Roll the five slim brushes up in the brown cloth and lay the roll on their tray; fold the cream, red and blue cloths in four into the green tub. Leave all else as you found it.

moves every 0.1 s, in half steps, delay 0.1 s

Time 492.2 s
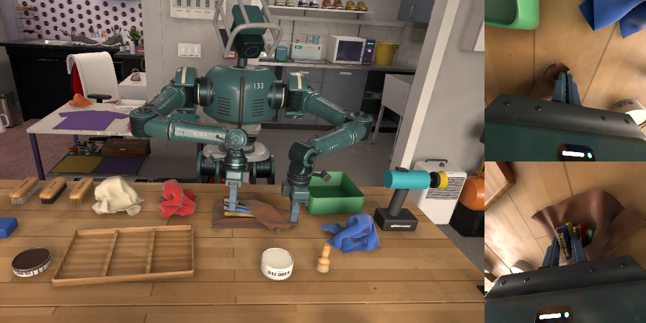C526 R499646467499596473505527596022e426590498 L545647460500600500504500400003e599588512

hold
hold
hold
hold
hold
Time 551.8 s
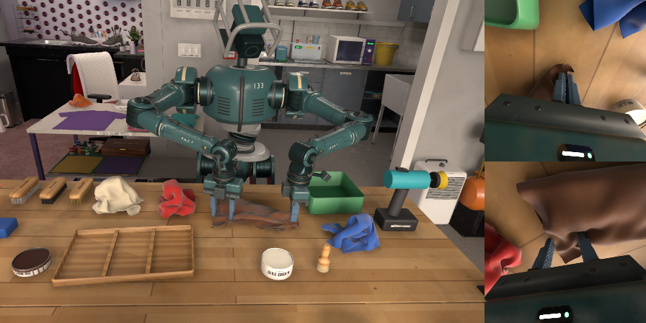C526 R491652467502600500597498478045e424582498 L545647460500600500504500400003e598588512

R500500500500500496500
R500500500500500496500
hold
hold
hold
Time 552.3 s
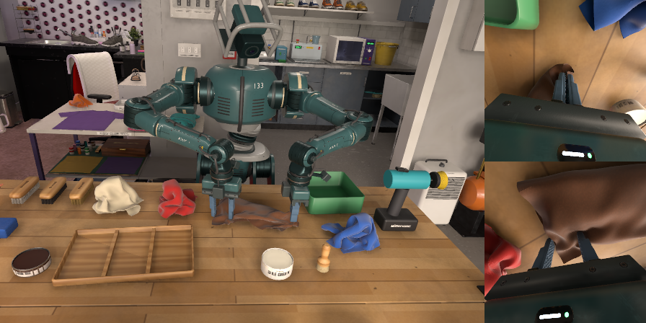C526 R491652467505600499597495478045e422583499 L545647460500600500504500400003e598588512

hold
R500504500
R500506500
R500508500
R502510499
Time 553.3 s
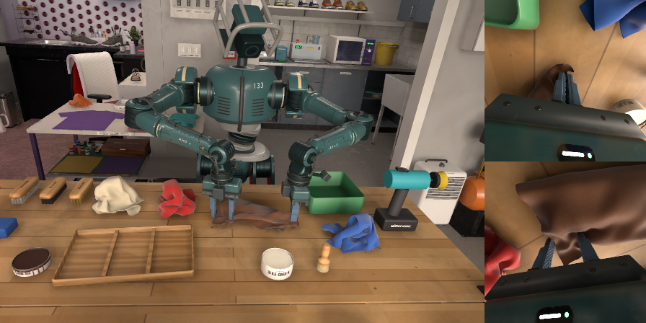C526 R491653467504600499597496478045e422583499 L545647460500600500504500400003e598588512

hold
R500508500500500500496
hold
hold
hold
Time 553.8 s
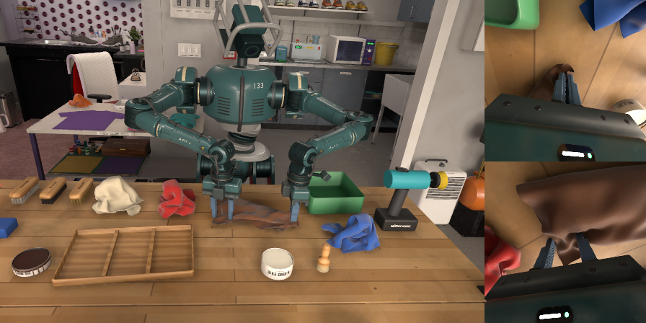C526 R491653467504600499597496478041e422583499 L545647460500600500504500400003e598588512

R503508501499500498496
hold
hold
R500510500
R500510500502500499496
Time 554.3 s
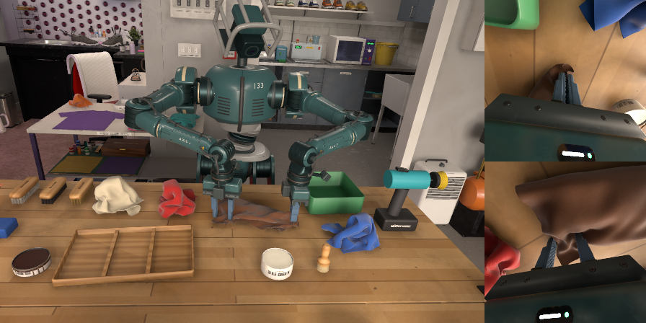C526 R492653467505600498597495478038e422583499 L545647460500600500504500400003e598588512

hold
R503508501
R503508501499500498500
R500508500499500498496
R500508500
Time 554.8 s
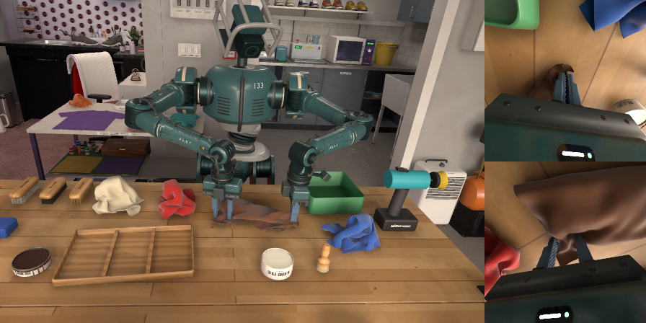C526 R492653467505600499597495478034e422583498 L545647460500600500504500400003e598588512

hold
hold
R500510500500500500496
hold
hold
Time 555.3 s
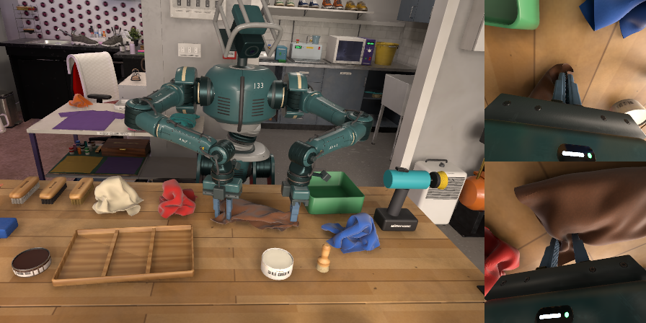C526 R492653467505600499597495478026e422583499 L545647460500600500504500400003e598588512

hold
R502508499500500500496
hold
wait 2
R500510500500500500496
hold
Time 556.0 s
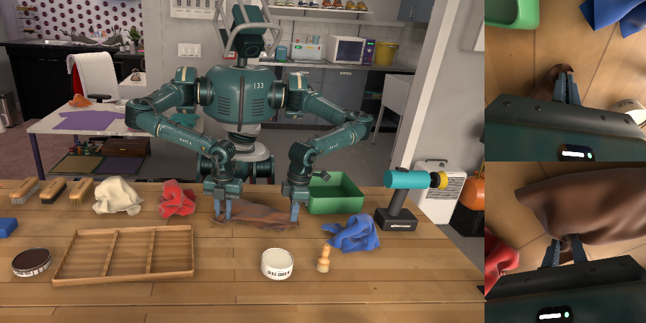C526 R492653466505600499597495478023e423583498 L545647460500600500504500400003e598588512

R501508502
hold
R500508500502500499496
R500510500
hold
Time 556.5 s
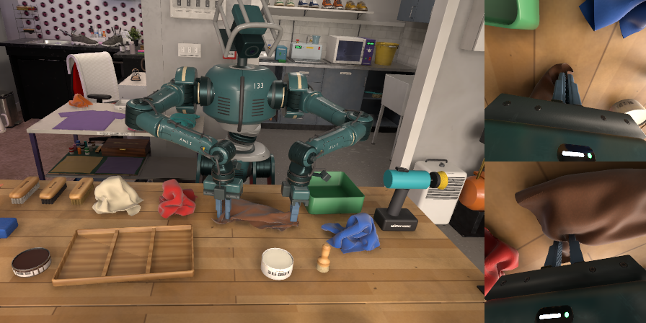C526 R492653466505600499597495478015e423583498 L545647460500600500504500400003e598588512

R500508500
R500508500500500500496
hold
hold
hold
R498510501500500500497
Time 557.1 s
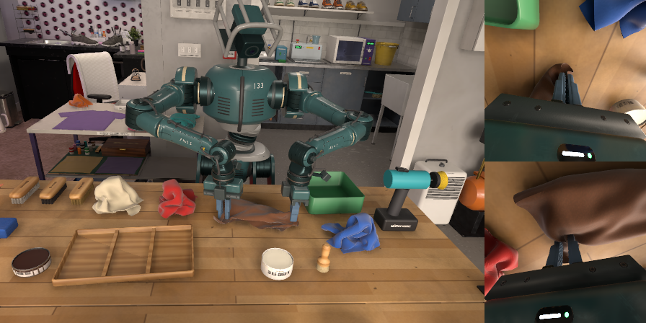C526 R493653466505600499597495478012e423584498 L545647460500600500504500400003e598588512

hold
R498508501
hold
R499510503500500500497
hold
R498510501501500502504
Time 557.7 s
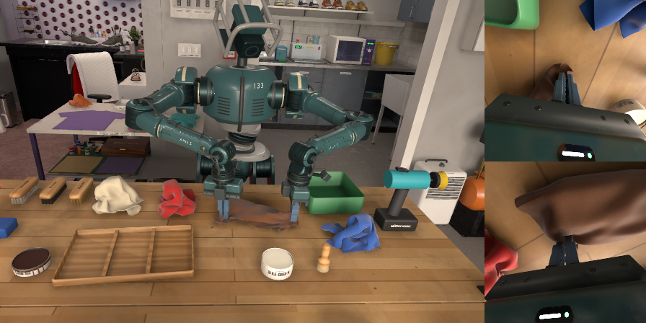C526 R493653466506600498597494478003e423584498 L545647460500600500504500400003e598588512

hold
R498508501501500502495
hold
R498510501
hold
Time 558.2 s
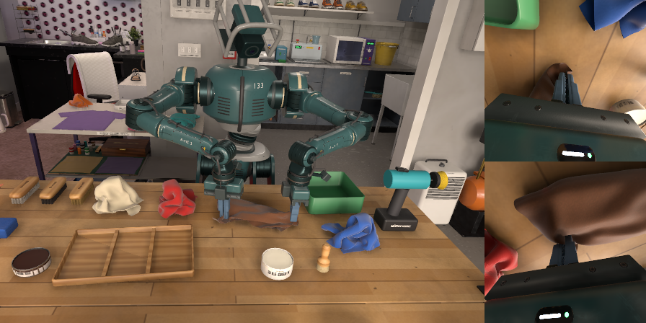C526 R493653466505600498597495478003e423583498 L545647460500600500504500400003e598588512

hold
R498508501
hold
R498510501
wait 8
R498500501
hold
R499494503501500502500
R497488503502500504500
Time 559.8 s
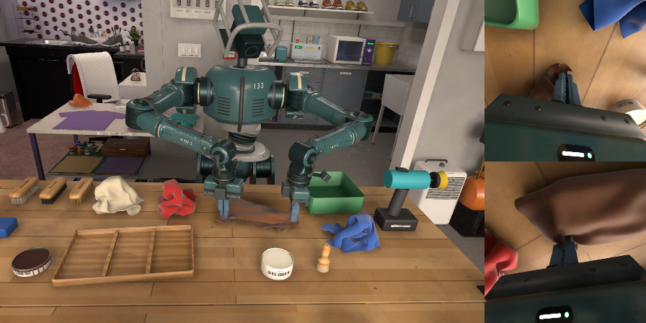C526 R493653466505600499597495478003e423583498 L545647460500600500504500400003e598588512

R499484503502502504500
R498484501502502504500
R498482501502500504500
R499484503
R499488503501500502500
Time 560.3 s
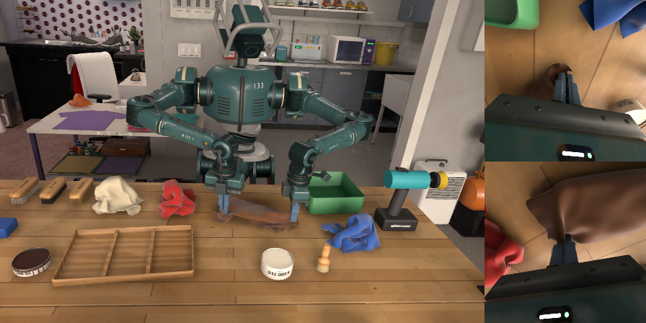C526 R492648467502600500597499477003e424581498 L545647460500600500504500400003e598588512

R498490501
R500494500501500502500
hold
hold
hold
R501496502498500501500 L500498500
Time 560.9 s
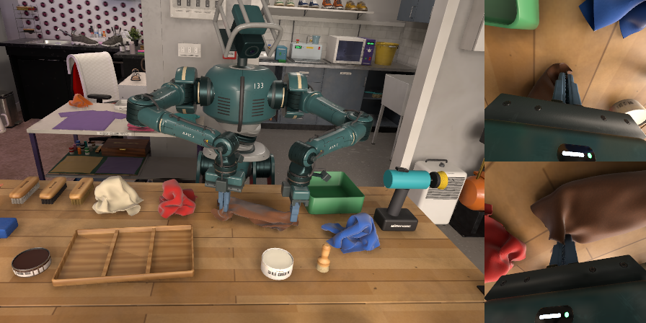C526 R492647467500600501597500477003e424580498 L545647460500600500504500400003e598588512

R500490504496498502500 L500496500
R500486504496498500500 L501494502
R500484504496498500500 L501494502
R501482506496496500500 L500494500
R501480506496496500500 L500494500
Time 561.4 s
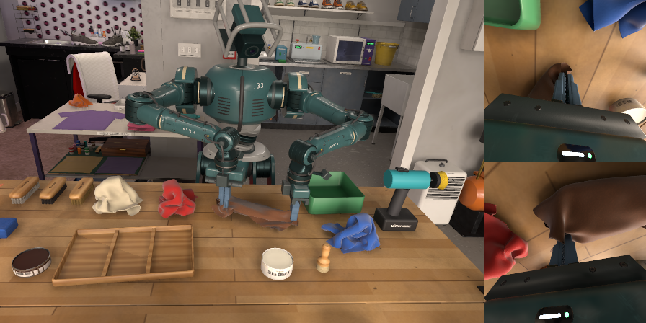C526 R492643468500600497598499479003e423578498 L545646460500600500504500400003e599587512

R501478506496498500500 L501492502
R502478505496498500500 L501492502
R502480505496496502500 L501492502
R499480503495496502500 L501492502
R501480502494496501500 L501490502
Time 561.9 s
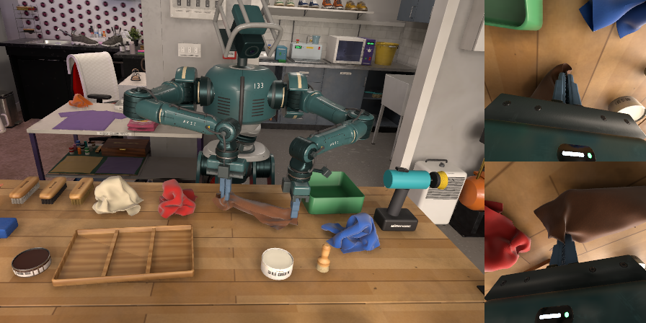C526 R493638470500600492598499482003e422575499 L545644460500600500504500400003e599586512

R500480500496496500500e499480503 L500488504
R499480498496496502500e501480502 L500486504
R499478498496496502500 L500484504500502500500
R500478500496496500500 L501482506
R499480498 L501484506
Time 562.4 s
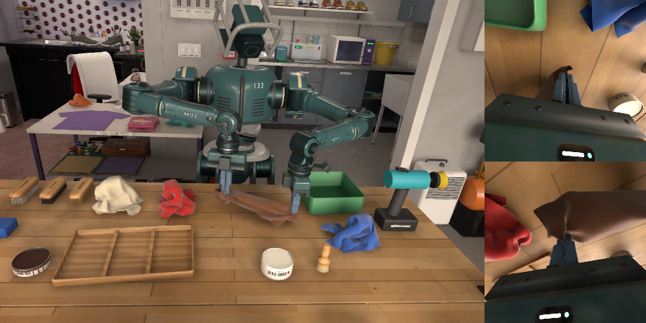C526 R493632470500599487599498486003e421571499 L545640461500600500503500400003e600585512

R499480498496498500500 L501484506
R499480498496496502500 L501484506
R499480498496496502500 L501484506
R501484497 L500486504
R499486498497498499500 L500488504
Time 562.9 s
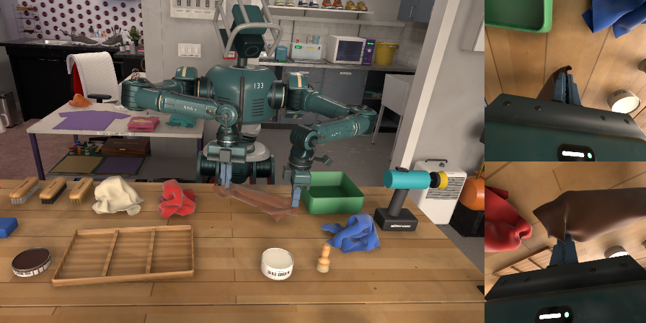C526 R493627469500599484599498489003e421568500 L545636463500600500503500400003e601583513

R500490500 L499490503
R500494500498498501500
hold
hold
hold
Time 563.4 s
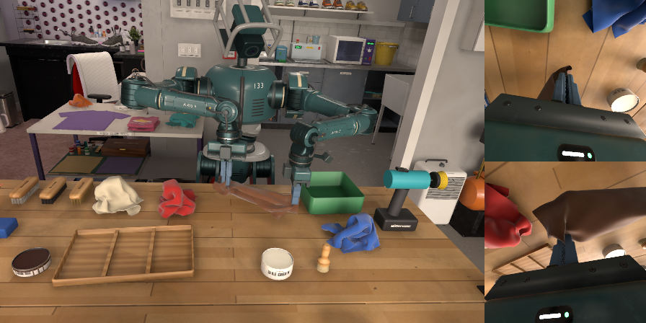C526 R493625469500598482599498490003e420567500 L545634463500600500503500400003e601582513

hold
R495496493500498500500 L497496499499498498500
R492494486500494500500 L492492497497498499500
R487490481501492502500 L489488494498498501500
R486490478501492502500 L488488492498496501500
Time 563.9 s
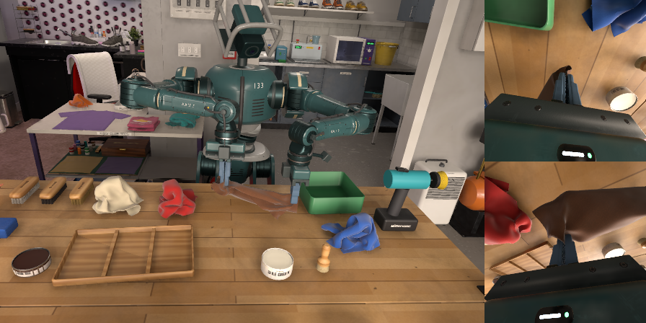C526 R492624467501598482600498493003e420567500 L543633463500600499504499400003e600582513

R484488474501492502500 L487486490497496499500
R484488474501490502500 L485484491496496500500
R483486472498488501500 L485484491496496500500
R483486472498490501500 L483486492496496500500
R482488475499490503500 L483486492497496499500
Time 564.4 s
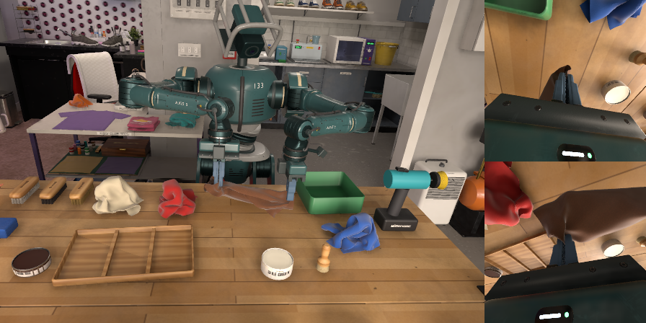C526 R487621460501598482600499502003e418567501 L540629461501600496508496400003e598580511

R483490477501490502500 L485486491498496501500
R486490478500492500500 L488488492498496501500
R488492477500492500500 L486490493497494499500
R488492477500490500500 L486490493497494499500
R489492479500490500500 L487490495497494499500
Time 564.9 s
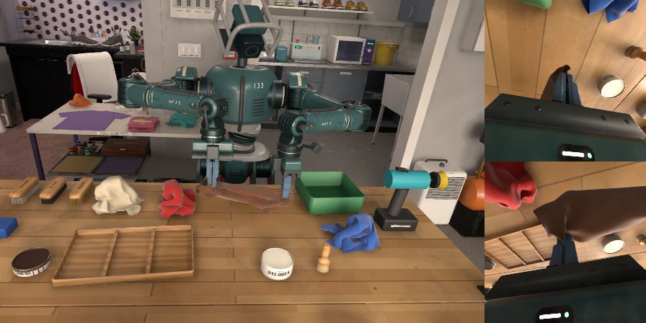C526 R483618453502598483599500511003e418567501 L535626459501600494513494401003e594579509

R487492480500492500500 L487490495498494501500
R487492481500492500500e499490503 L487490495498494501500
R490492482500492500500e501492502 L489490494497494499500
R490492482498494501500 L489492496497494499500e489486496
R492494486498494501500 L492494497
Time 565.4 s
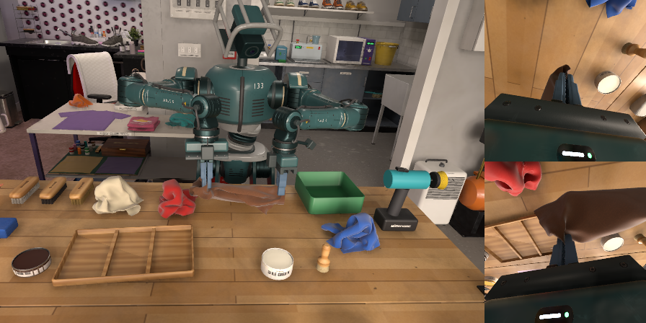C526 R480616448504598483598500518003e417566501 L532623457502600492518492402003e590577507

R495494489 L494494496500496500500
R498496495500498500500
hold
hold
hold
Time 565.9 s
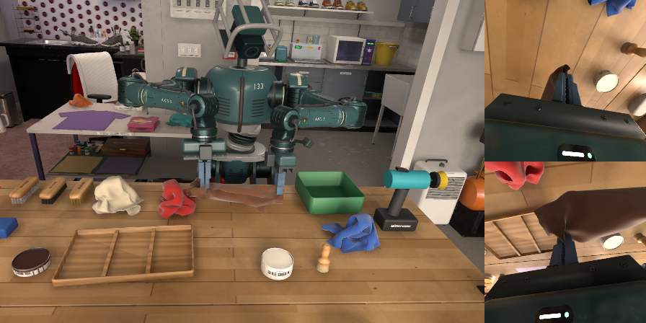C526 R479616446504598482598500521003e418566501 L531623456502600492520492402003e589576506

hold
hold
hold
B500497500
B500494500
L498498501 B500492500
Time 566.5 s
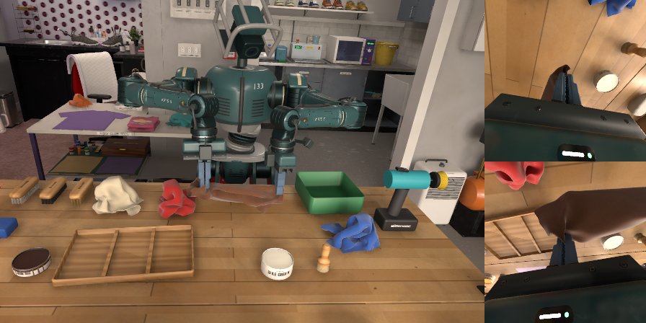C526 R479616446504598482598500521003e417566501 L531623456502600492520492402003e589576506

B500492500
B500493500
L500500500 B500495500
B500497500
hold
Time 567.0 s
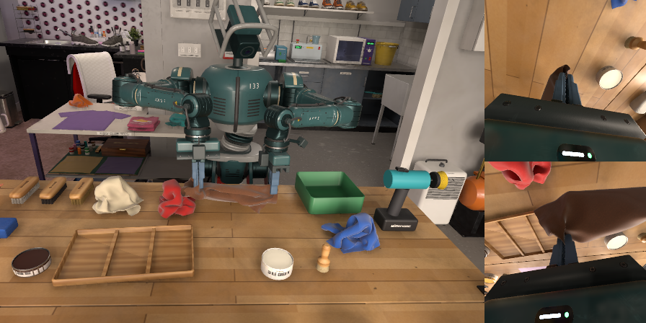C526 R475616446504598482598500521003e413566501 L526622456502600492520492402003e585576506

hold
B500500500
B500499500
B500498500
B500498500
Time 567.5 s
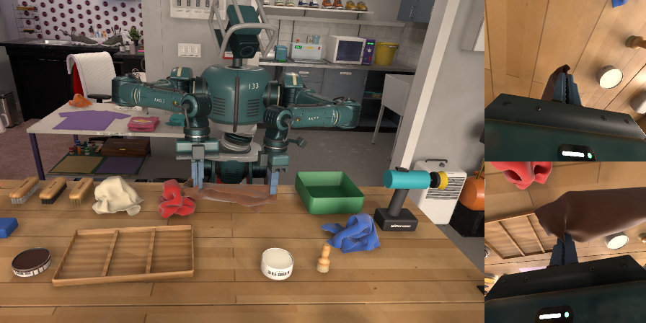C526 R475616446504598482598500521003e413566501 L526623456502600492520492402003e584576506

B500498500
B500497500
B500497500
B500497500
B500497500
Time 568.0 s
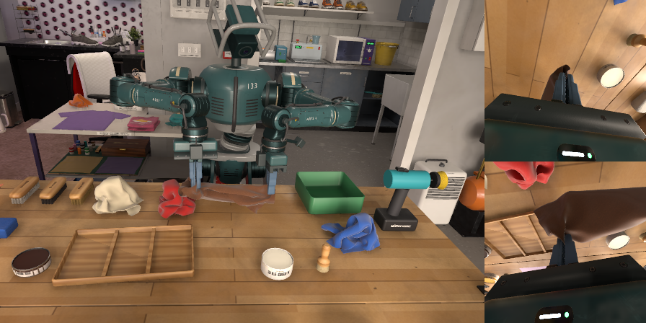C526 R473616445504598482598500521003e412566501 L524623456502600492520492402003e583576506

B500496500
B500496500
B500496500
B500495500
B500495500
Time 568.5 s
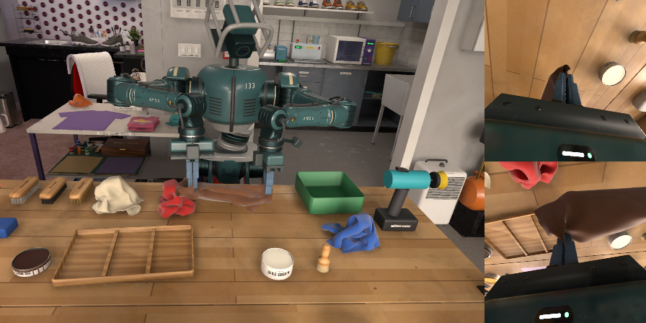C526 R471616445504598482598500521003e410566501 L522623456502600492520492402003e581576506

B500495500
B500495500
B500495500
B500495500
B500495500
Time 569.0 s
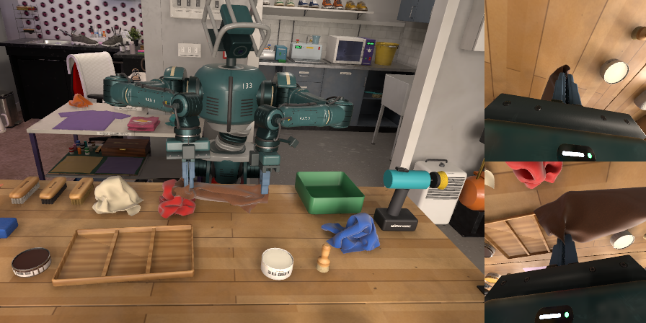C526 R468616445504598482598500521003e407566501 L520623456502600492520492402003e578576506

B500495500
B500495500
B500494500
B500494500
B500495500
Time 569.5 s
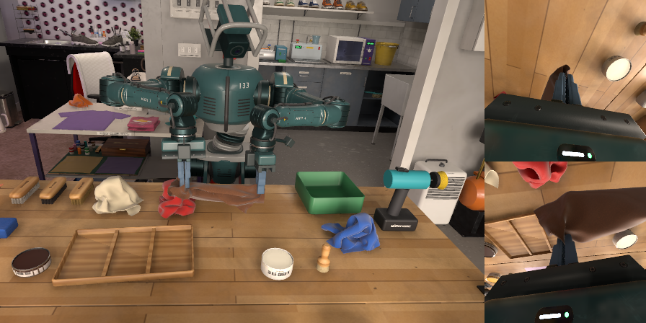C526 R466616445504598482598500521003e404566501 L517623456502600492520492402003e575576506

B500495500
B500495500
B500495500
B500495500
B500495500
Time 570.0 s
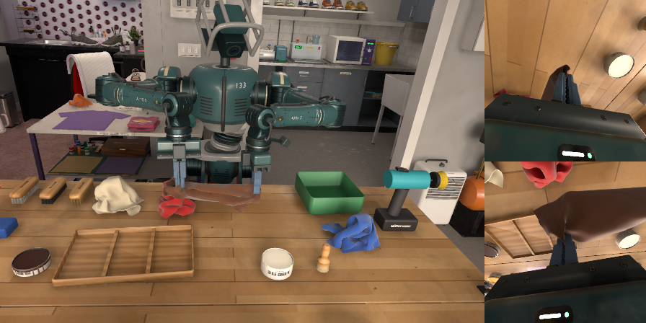C526 R463616445504598482598500521003e401566501 L514623456502600492520492402003e572576506

B500495500
B500496500
B500496500
B500496500
B500496500
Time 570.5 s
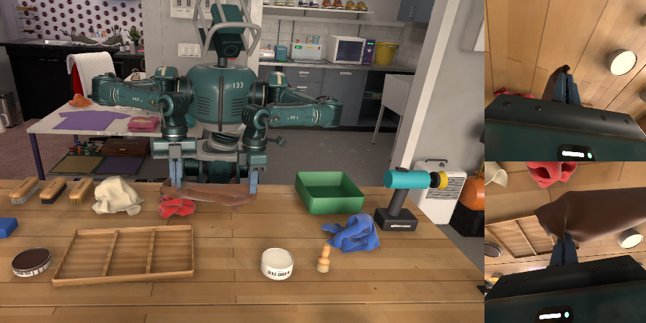C526 R460616445504598482598500521003e399566501 L511623456502600492520492402003e570576506

B500497500
B500497500
B500497500
B500497500
hold
